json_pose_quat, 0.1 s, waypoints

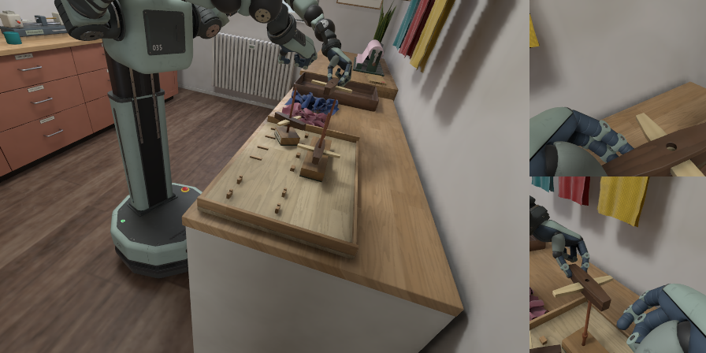R 586 73 1111, -37 47 -80, 75 66 4, 18, tips 14 18 91, 14 61 92, 5 36 62, -8 34 55. L 617 290 1048, 17 -63 -76, -96 -27 1, 17, tips 12 -24 104, 20 -54 106, 3 -53 105, -8 -36 47. Base. Camera 968 -562 1255, -46 69 -57, 77 62 12
{"right": {"position": [0.586, 0.073, 1.111], "rotation": [0.279, -0.384, -0.868, -0.149], "gripper": 0.018, "thumb": [0.014, 0.018, 0.091], "index": [0.014, 0.061, 0.092], "middle": [0.005, 0.036, 0.062], "ring": [-0.008, 0.034, 0.055]}, "left": {"position": [0.617, 0.290, 1.048], "rotation": [0.214, 0.749, -0.565, 0.272], "gripper": 0.017, "thumb": [0.012, -0.024, 0.104], "index": [0.020, -0.054, 0.106], "middle": [0.003, -0.053, 0.105], "ring": [-0.008, -0.036, 0.047]}, "base": [0.000, 0.000, 0.000]}

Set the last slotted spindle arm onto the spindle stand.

{"right": {"position": [0.586, 0.074, 1.111], "rotation": [0.280, -0.382, -0.868, -0.150], "thumb": [0.014, 0.017, 0.091], "middle": [0.005, 0.036, 0.061]}, "left": {"position": [0.627, 0.301, 1.043], "rotation": [0.196, 0.785, -0.515, 0.285], "gripper": 0.002, "thumb": [0.016, -0.053, 0.092], "index": [0.018, -0.037, 0.100], "middle": [0.004, -0.039, 0.098], "ring": [-0.008, -0.035, 0.047]}, "base": [0.000, 0.000, 0.001]}
